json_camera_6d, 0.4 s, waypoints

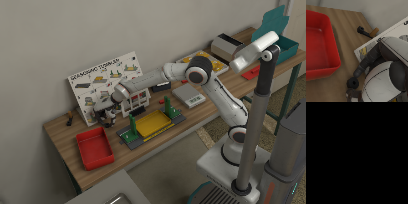R -258 120 1696, 7 75 66, -94 -17 29, 17, tips 22 39 175, 22 93 177, 9 62 103, -14 57 92, -30 56 83. Base. Camera 1218, -7 -75 -66
{"arm": {"position": [-0.258, 0.120, 1.696], "rotation": [-0.329, 0.639, -0.696, -0.942, -0.170, 0.289], "gripper": 0.017, "thumb": [0.022, 0.039, 0.175], "index": [0.022, 0.093, 0.177], "middle": [0.009, 0.062, 0.103], "ring": [-0.014, 0.057, 0.092], "little": [-0.030, 0.056, 0.083]}, "base": [0.000, 0.000, 0.000]}

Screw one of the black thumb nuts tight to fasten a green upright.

{"arm": {"position": [-0.258, 0.120, 1.696], "rotation": [-0.329, 0.639, -0.696, -0.942, -0.170, 0.288], "gripper": 0.024, "thumb": [0.022, 0.034, 0.176], "index": [0.021, 0.099, 0.178], "middle": [0.009, 0.062, 0.105], "ring": [-0.014, 0.057, 0.094], "little": [-0.030, 0.055, 0.084]}, "base": [0.000, 0.000, 0.000]}
